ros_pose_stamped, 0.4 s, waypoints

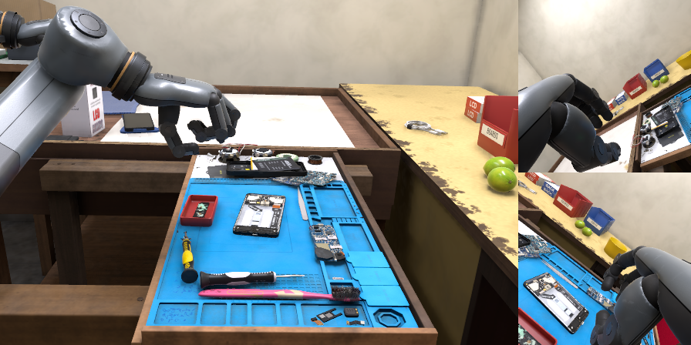R 659 -118 134, 33 -3 -94, 91 -25 33, 14, tips 17 25 108, 26 67 109, 6 44 75, -13 40 66. L 541 215 203, 63 -10 -77, -76 13 -64, 30, tips 16 -23 123, 26 -70 125, 6 -70 125, -13 -40 66. Camera 451 -746 353, 39 85 -36, 91 -40 3
right_pose: {position: {x: 0.6587, y: -0.1176, z: 0.1344}, orientation: {x: 0.780, y: 0.603, z: 0.124, w: 0.113}}
right_gripper: {position: 0.0140}
right_thumb: {thumb_x: 0.0167, thumb_y: 0.0251, thumb_z: 0.1080}
right_index: {index_x: 0.0258, index_y: 0.0674, index_z: 0.1090}
right_middle: {middle_x: 0.0056, middle_y: 0.0438, middle_z: 0.0745}
right_ring: {ring_x: -0.0131, ring_y: 0.0401, ring_z: 0.0663}
left_pose: {position: {x: 0.5407, y: 0.2147, z: 0.2033}, orientation: {x: -0.608, y: 0.718, z: -0.259, w: 0.220}}
left_gripper: {position: 0.0305}
left_thumb: {thumb_x: 0.0165, thumb_y: -0.0232, thumb_z: 0.1231}
left_index: {index_x: 0.0256, index_y: -0.0704, index_z: 0.1251}
left_middle: {middle_x: 0.0056, middle_y: -0.0701, middle_z: 0.1248}
left_ring: {ring_x: -0.0131, ring_y: -0.0402, ring_z: 0.0664}

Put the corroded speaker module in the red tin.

right_pose: {position: {x: 0.6559, y: -0.1592, z: 0.1910}, orientation: {x: 0.663, y: 0.695, z: 0.204, w: 0.187}}
right_thumb: {thumb_x: 0.0168, thumb_y: 0.0252, thumb_z: 0.1081}
right_index: {index_x: 0.0256, index_y: 0.0675, index_z: 0.1090}
right_middle: {middle_x: 0.0056, middle_y: 0.0439, middle_z: 0.0738}
right_ring: {ring_x: -0.0133, ring_y: 0.0401, ring_z: 0.0660}
left_pose: {position: {x: 0.5407, y: 0.2149, z: 0.2034}, orientation: {x: -0.608, y: 0.717, z: -0.259, w: 0.220}}
left_gripper: {position: 0.0311}
left_thumb: {thumb_x: 0.0165, thumb_y: -0.0230, thumb_z: 0.1231}
left_index: {index_x: 0.0260, index_y: -0.0704, index_z: 0.1251}
left_middle: {middle_x: 0.0056, middle_y: -0.0701, middle_z: 0.1250}
left_ring: {ring_x: -0.0132, ring_y: -0.0402, ring_z: 0.0662}
